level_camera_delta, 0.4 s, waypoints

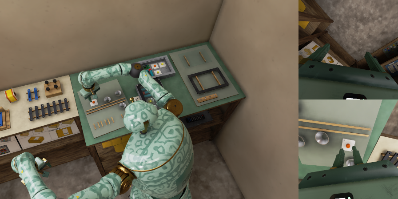R -294 1276 799, 0 100 0, -71 0 -71, 26. L -496 1258 320, 1 100 1, -56 1 -83, 110. Base. Camera 2138, 4 85 53, 100 -5 0

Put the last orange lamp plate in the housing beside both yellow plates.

R499539503 L500500500 B500500500
